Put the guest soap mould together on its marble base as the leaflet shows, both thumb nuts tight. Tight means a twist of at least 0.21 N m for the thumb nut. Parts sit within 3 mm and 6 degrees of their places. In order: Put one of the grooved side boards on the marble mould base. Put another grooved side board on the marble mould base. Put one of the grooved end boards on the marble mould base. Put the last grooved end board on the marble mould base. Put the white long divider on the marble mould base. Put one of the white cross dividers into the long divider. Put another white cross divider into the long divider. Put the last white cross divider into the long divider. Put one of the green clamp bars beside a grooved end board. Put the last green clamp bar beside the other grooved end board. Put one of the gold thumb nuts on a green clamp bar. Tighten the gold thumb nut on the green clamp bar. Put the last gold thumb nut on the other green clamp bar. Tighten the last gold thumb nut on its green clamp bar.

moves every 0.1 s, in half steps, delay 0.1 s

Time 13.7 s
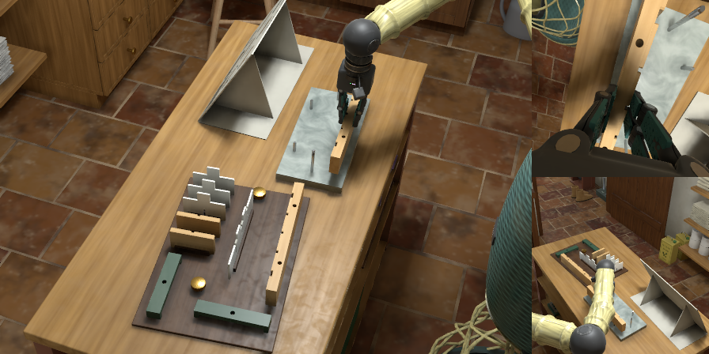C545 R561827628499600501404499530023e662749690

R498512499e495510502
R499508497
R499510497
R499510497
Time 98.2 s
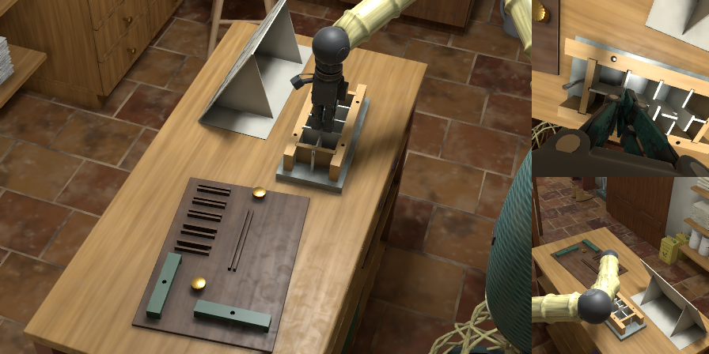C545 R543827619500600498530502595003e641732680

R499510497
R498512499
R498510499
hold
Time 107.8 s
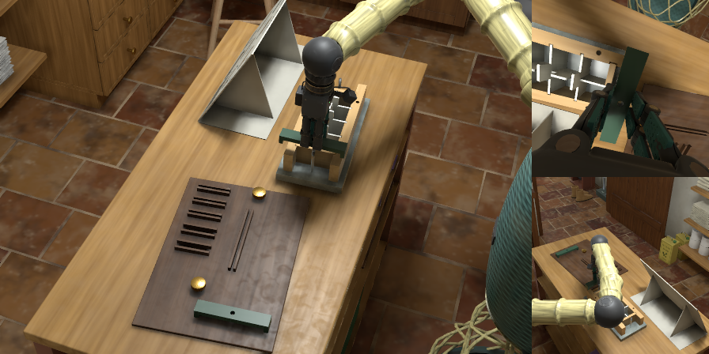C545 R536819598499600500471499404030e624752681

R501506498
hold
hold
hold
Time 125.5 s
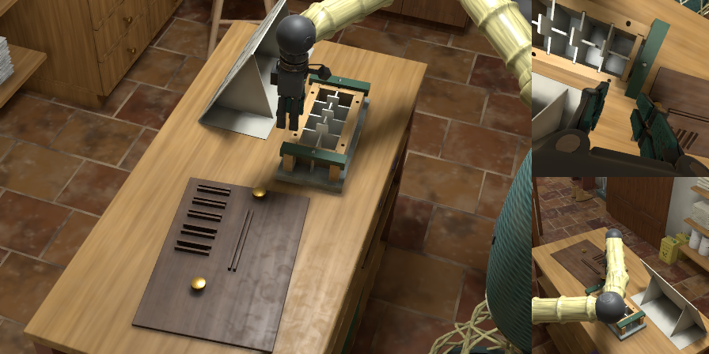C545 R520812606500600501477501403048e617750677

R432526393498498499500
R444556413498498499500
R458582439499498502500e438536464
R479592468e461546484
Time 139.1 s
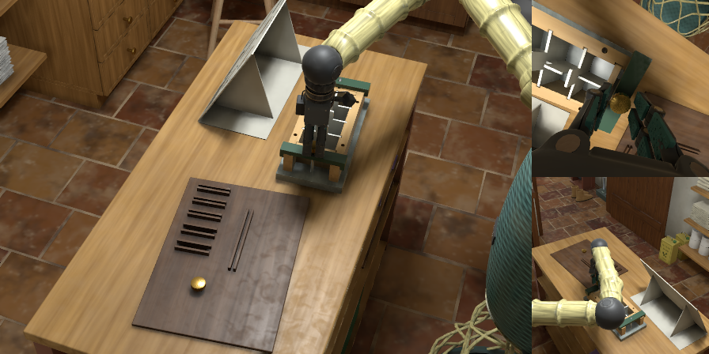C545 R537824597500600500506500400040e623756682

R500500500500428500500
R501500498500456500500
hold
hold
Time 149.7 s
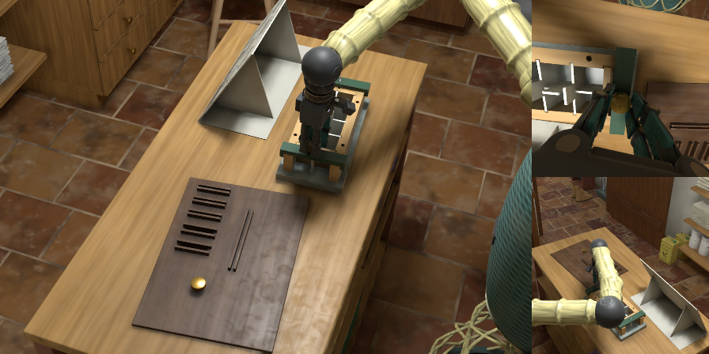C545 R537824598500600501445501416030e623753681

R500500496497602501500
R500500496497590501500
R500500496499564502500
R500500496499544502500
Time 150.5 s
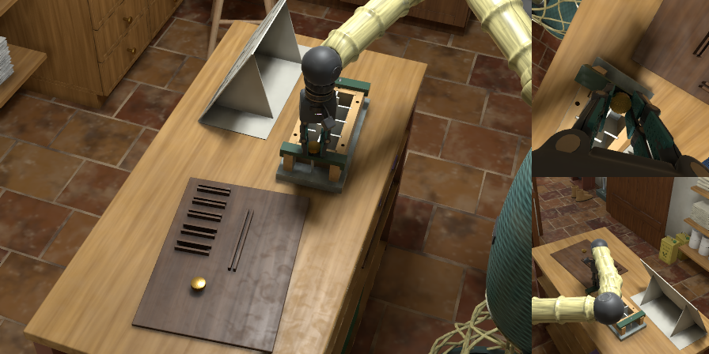C545 R537824598500600500400500504029e623748680

R498498495499568502500
R498498495499592502500
R498498495499602502500
R498498495499602502500
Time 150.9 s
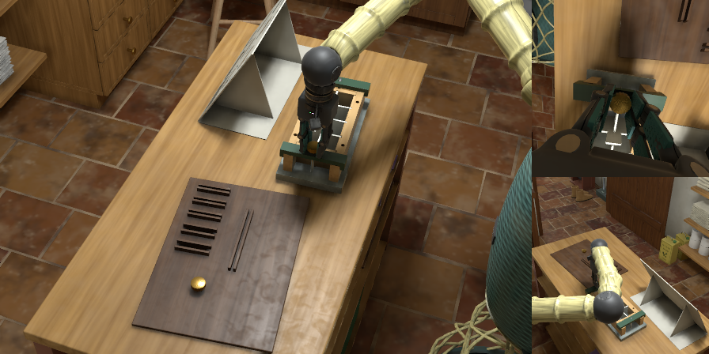C545 R537824598501600501414500551029e623747679

R498498495499602502500e502486496
R498498495499602502500
R498498495499604502500
R498498495499602502500
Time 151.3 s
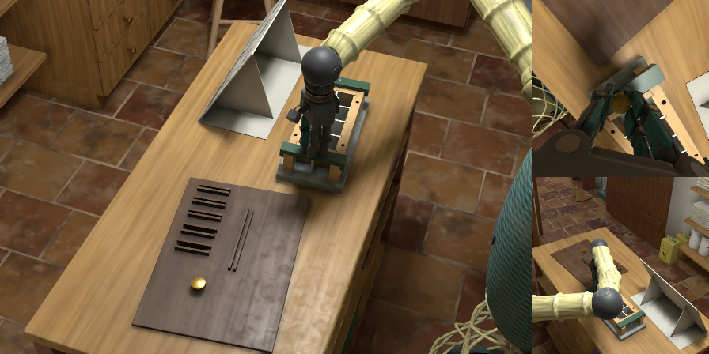C545 R537824598501600501473500596029e623743678

R498498495499604502500
R498498495499604502500e503484495
R498498495499604502500
R498498495499602502500
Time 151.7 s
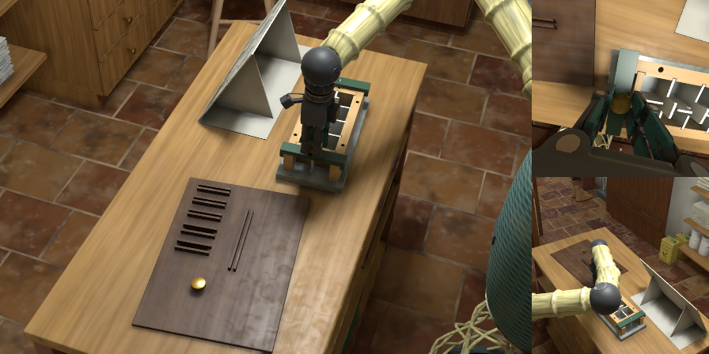C545 R537824598501600501547499588029e624738676

R498498495498602504500
R498498495498602504500e504480493
R498498495499594502500
R498498495499580502500
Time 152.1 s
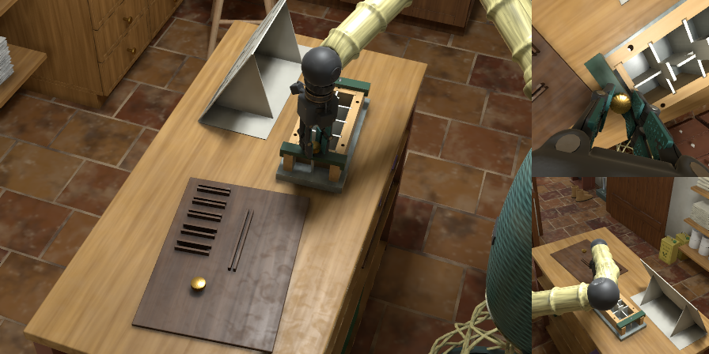C545 R537824598501600501595499531029e624733674

R498498495499556502500
hold
R500498496499506502500
hold
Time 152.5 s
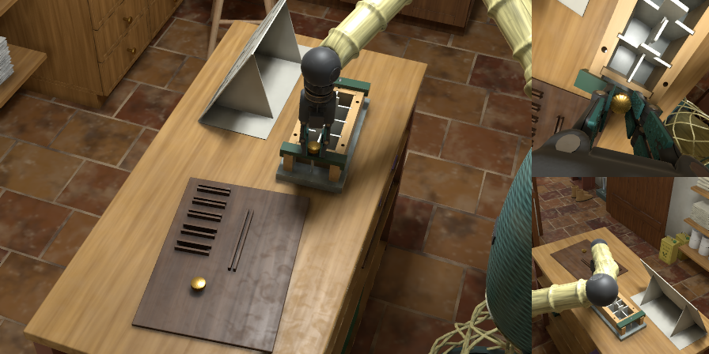C545 R537824598501600501599499490029e624730672

hold
hold
R498500495499500502511
hold
hold
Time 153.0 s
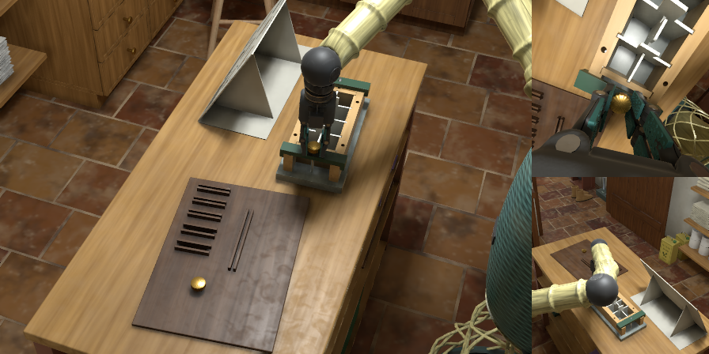C545 R537824598501600501599499489030e624730672

hold
R502500501499494502500
R500500500500472500500
R500500500500446500500e500518509
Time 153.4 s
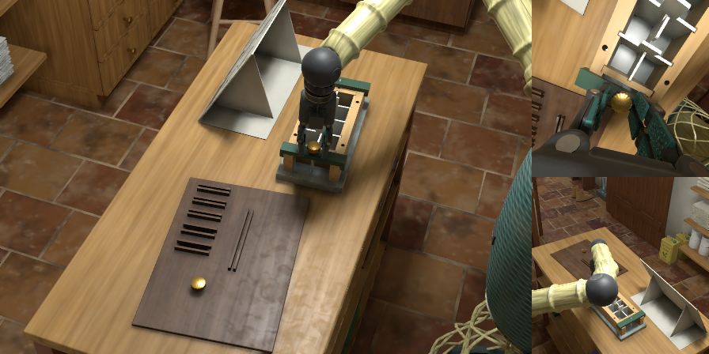C545 R537824597500600500600500494041e624731673

R500500500500422500500
R500500500500406500500
R500498500502400501500e499528511
R499498497502398501500
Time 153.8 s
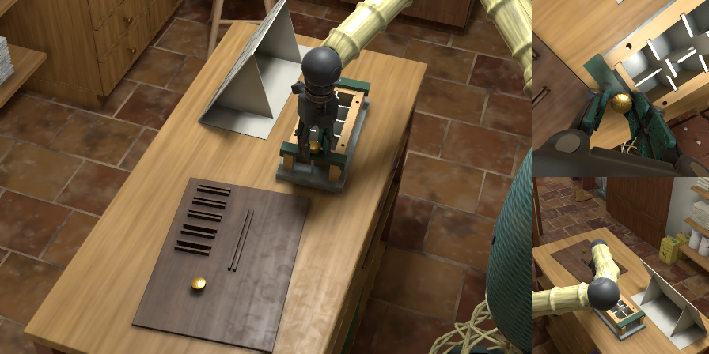C545 R537824597500600500586500552041e624736675

R500500500501398498500
R500500500501398498500
R501502498500396500500e501528512
R501500498500398500500
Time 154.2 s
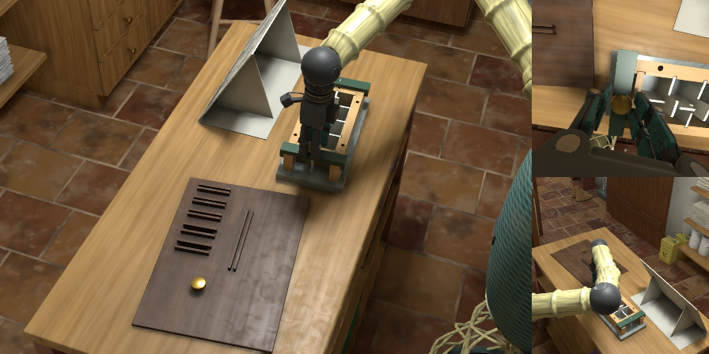C545 R537824597500600500526500597041e624741677

R500500500502398501500
R500500500502398501500
R501500498500398500500e501522507
R500500500500398500500
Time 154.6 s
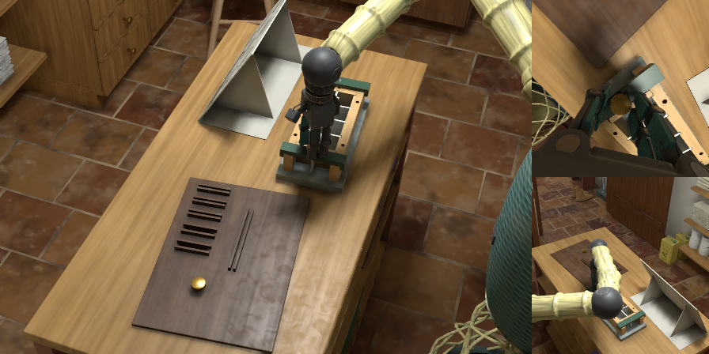C545 R537824597500600500451500587041e624745678

R500500500500398500500
R501498498503398499500e497518505
R501500498503398499500
R498500499500398500500
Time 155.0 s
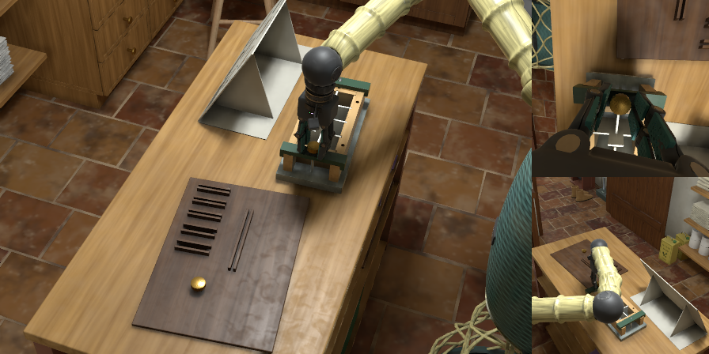C545 R537824597500600500407500538041e623748679

R500500500500398500500
R500500500500398500500e501520507
R500500500502398501500
R500500500503398499500
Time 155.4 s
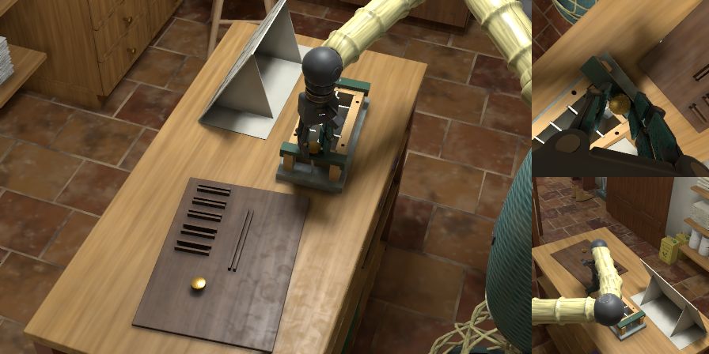C545 R537824597500600500407500463041e623751680

R501500498503398499500
R499498497500398500500e498518504
R500500500500398500500
R500500500500398500500
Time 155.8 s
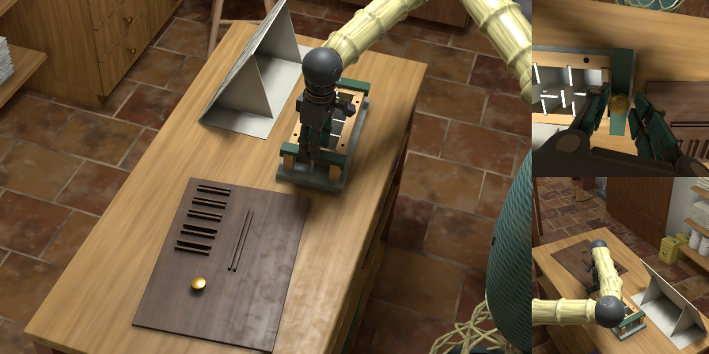C545 R537824597500600500468500405041e623755681

R499500497502400501500
R499498497502410501500e498516504
R501500498501428498500
R502502501501456498500
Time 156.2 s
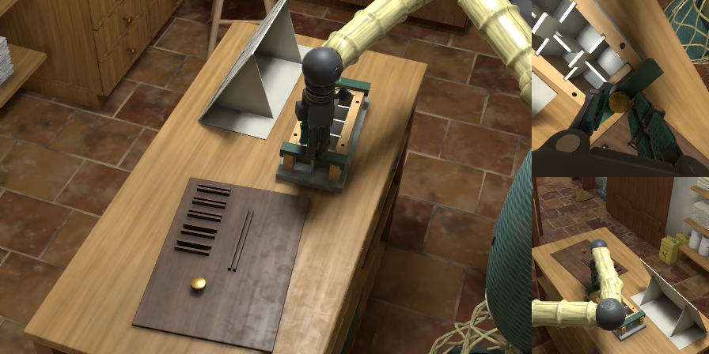C545 R537824597499600500531500405041e623757682

R498500499500482500500
R499498497
hold
hold
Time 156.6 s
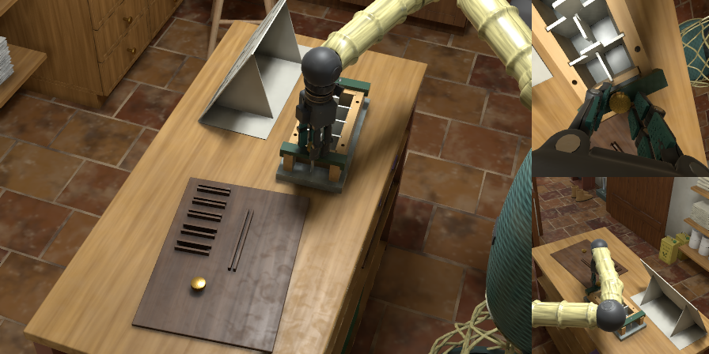C545 R537824597500600500549500413041e622758682

hold
R500498500
R502498501
hold
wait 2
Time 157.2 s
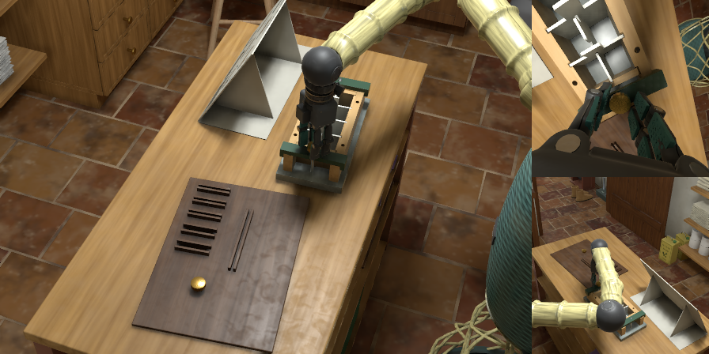C545 R537824597500600500549500413041e623758682

R498500499500500500480
hold
R501498498
hold
R501498498500510500500
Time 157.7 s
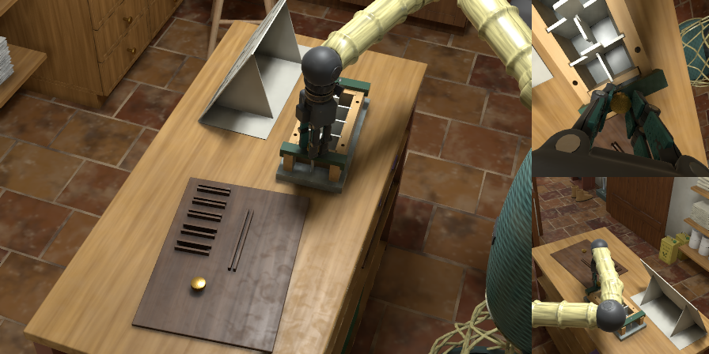C545 R537824597500600500549500413030e623758682

R501498498500536500500
R501498498500562500500
R501498498500584500500
R501498498500596500500e501492498
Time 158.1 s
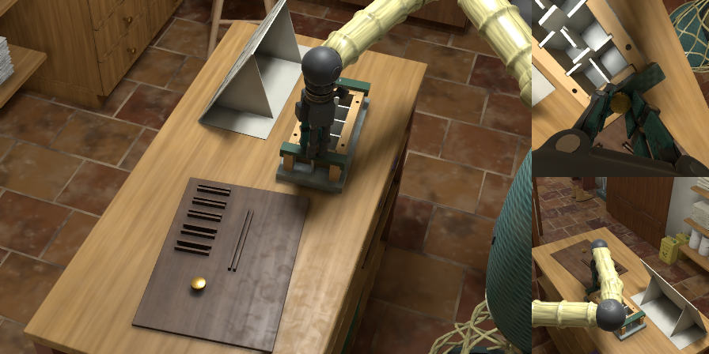C545 R537824597500600500526500403030e623756682

R501498498500602500500
R501498498500604500500
R502498496497602501500
R502498496497598501500
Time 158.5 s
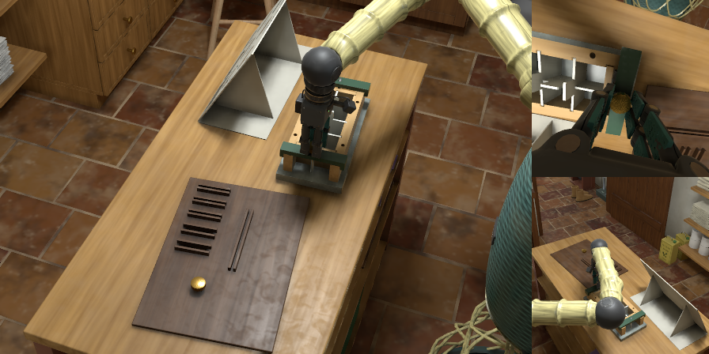C545 R537824598500600500454500411030e623754681

R502498496498574499500e499492497
R502498496498548499500
R502498496500536500500
R500498496500534500500
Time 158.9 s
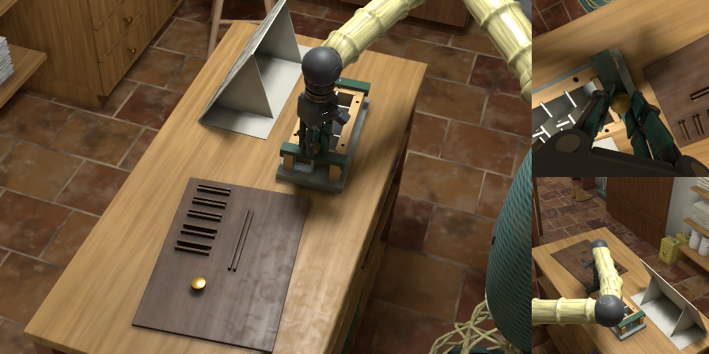C545 R537824598500600500412500453029e623751680

R500498496498534499500
R500498496497534501500
R500498496497554501500e504500502
R500498496499582502500
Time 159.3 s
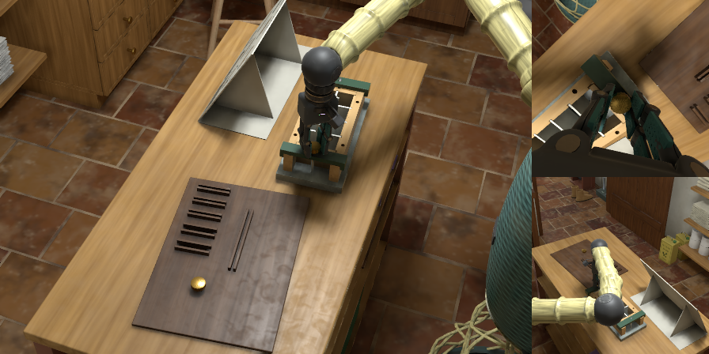C545 R537824598500600500402500479029e623750680

R500498496499598502500
R500498496499600502500
R500498496499602502500
R499498497499602502500e504488497
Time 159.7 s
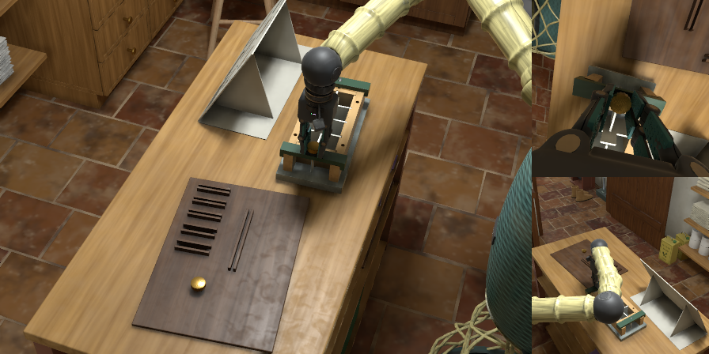C545 R537824598500600501413500549029e623746679

R499498497499602502500
R499498497499602502500
R499498497499602502500
R499498497499602502500e502486496
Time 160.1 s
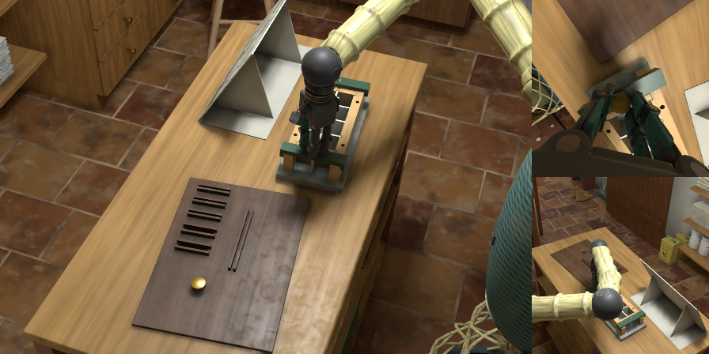C545 R537824598501600500462500592029e623743678

R499498497499602502500
R499498497499602502500
R499498497499602502500
R499498497499604502500
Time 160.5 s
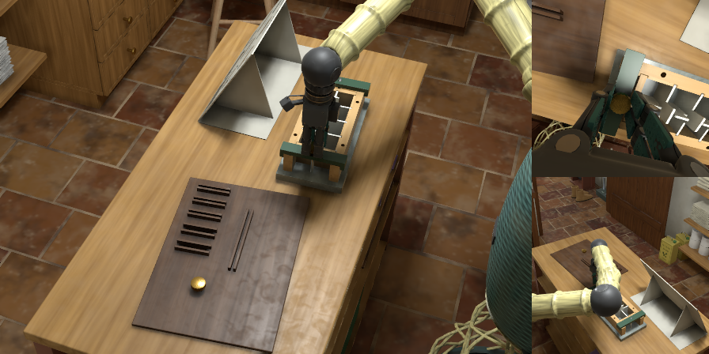C545 R537825598501600500537499593029e624739676

R499498497499602502500e504482493
R499496497499602502500
R499496497499598502500
R499496497499572502500
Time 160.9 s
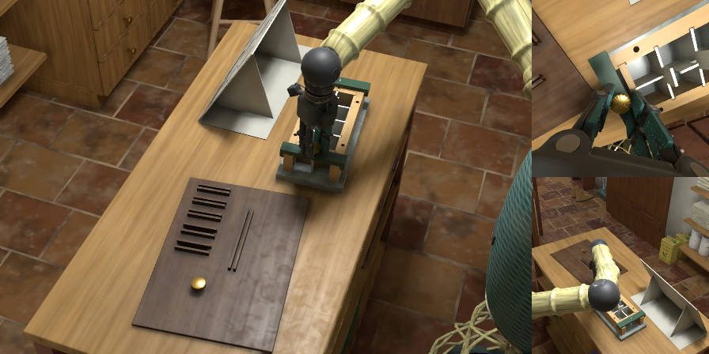C545 R537825598501600501591499541029e624735674

R499496497499540502500
R499496497499524502500
R499496497499522502500
R499496497499522502500e503502504
